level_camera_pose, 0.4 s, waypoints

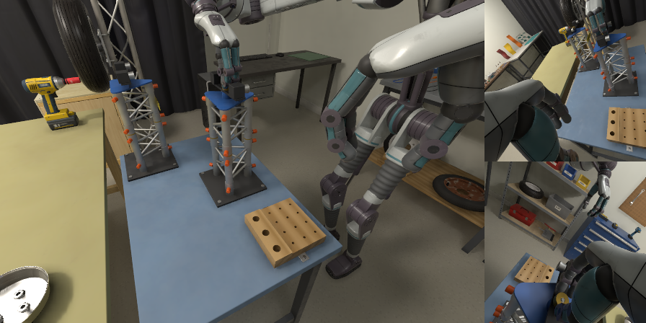R -45 193 650, 2 100 -5, 41 -5 -91, 18, tips 21 37 153, 34 75 155, 9 76 155. L 166 148 223, 0 100 0, 91 0 -41, 48, tips 21 -24 153, 34 -92 155, 10 -93 155. Base. Camera 1283, 0 60 80, 100 1 0
R489548413502600495541495409018t500500500i500500500m500500500 L541537306500600500591500459048t500500500i500500500m500500500 B500500500

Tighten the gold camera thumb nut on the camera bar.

R489549412502600495534495406016t500501499i500497500m500495500 L541537306500600500591500459049
